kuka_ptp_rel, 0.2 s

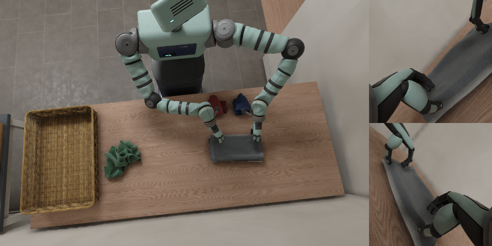R joints 64 -1 -55 76 23 -79 79, 536 185 54, 29 13 -95, 87 37 31, 35, tips 12 16 104, 18 63 105, 3 63 105. L joints 93 87 -120 109 1 -32 128, 549 380 52, 31 -1 -95, -95 5 -31, 33, tips 12 -17 104, 18 -62 105, 4 -62 106. Torso joints 213. Base. Camera 659 -4 1186, -20 1 -98, 10 99 -1

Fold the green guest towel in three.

R: PTP_REL {A1 1.65, A2 0.13, A3 1.33, A4 0.86, A5 4.24, A6 -3.36, A7 -0.48}
R: GRIP(42.3)
R: SET_thumb({thumb_x -0.1, thumb_y -0.5, thumb_z 0.0})
R: SET_index({index_x 0.0, index_y 1.6, index_z 0.0})
R: SET_middle({middle_x 0.0, middle_y 1.5, middle_z 0.0})
L: PTP_REL {A1 5.94, A2 0.98, A3 -4.01, A4 0.62, A5 6.16, A6 2.81, A7 -5.54}
L: GRIP(40.6)
L: SET_thumb({thumb_x 0.0, thumb_y 1.0, thumb_z 0.0})
L: SET_index({index_x 0.0, index_y -1.2, index_z 0.1})
L: SET_middle({middle_x 0.0, middle_y -1.8, middle_z 0.0})
